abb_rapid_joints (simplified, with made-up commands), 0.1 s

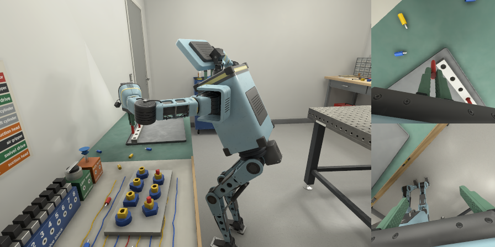R joints 160 66 -85 123 -48 115 -113, 307 -303 331, 0 0 -100, 0 -100 0, 110. L joints 118 60 -77 97 -88 103 111, 514 367 147, 0 0 -100, 96 -29 0, 11. Torso joints 398. Base. Camera -337 1185 528, 48 -81 -33, -87 -49 -4
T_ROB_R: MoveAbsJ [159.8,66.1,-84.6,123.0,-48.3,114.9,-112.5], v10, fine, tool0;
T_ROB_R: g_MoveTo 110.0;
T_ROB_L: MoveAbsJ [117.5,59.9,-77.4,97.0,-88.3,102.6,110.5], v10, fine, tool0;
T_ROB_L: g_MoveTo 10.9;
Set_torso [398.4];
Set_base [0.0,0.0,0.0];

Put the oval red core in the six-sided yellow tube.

T_ROB_R: MoveAbsJ [160.3,66.0,-84.4,122.7,-48.0,115.2,-112.4], v20, fine, tool0;
T_ROB_L: MoveAbsJ [118.9,70.9,-78.0,103.3,-86.0,103.0,111.2], v500, fine, tool0;
T_ROB_L: g_MoveTo 0.5;
Set_torso [395.6];
Set_base [0.0,0.1,0.0];
